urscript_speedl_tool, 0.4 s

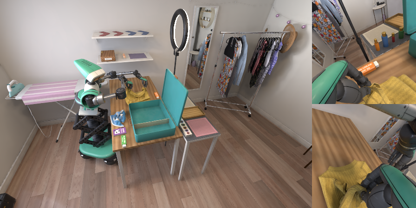R -337 947 1693, -1 100 5, 66 -3 75, 0, tips 10 44 121, 20 53 125, 2 53 128, -13 47 121, -27 49 109. L -129 948 1741, 8 96 -27, -97 2 -23, 0, tips 17 -41 125, 24 -54 127, 8 -51 126, -13 -47 121, -28 -49 109. Base. Camera 1895, 1 58 82, 100 -2 0

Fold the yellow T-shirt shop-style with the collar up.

speedl(in_tool([0.070, 0.046, 0.114, 0.01, 0.15, -0.14]), a=5) # right
rq_move(255) # right
set_thumb([0.000, 0.000, 0.000]) # right
set_index([0.000, 0.000, 0.000]) # right
set_middle([0.000, 0.000, 0.000]) # right
set_ring([0.000, 0.000, 0.000]) # right
set_little([0.000, 0.000, 0.000]) # right
speedl(in_tool([-0.117, 0.002, 0.077, 0.00, 0.16, -0.12]), a=5) # left
rq_move(255) # left
set_thumb([0.000, 0.000, 0.000]) # left
set_index([0.000, 0.000, 0.000]) # left
set_middle([0.000, 0.000, 0.000]) # left
set_ring([0.000, 0.000, 0.000]) # left
set_little([0.000, 0.000, 0.000]) # left
set_base([0.000, 0.000, 0.000])
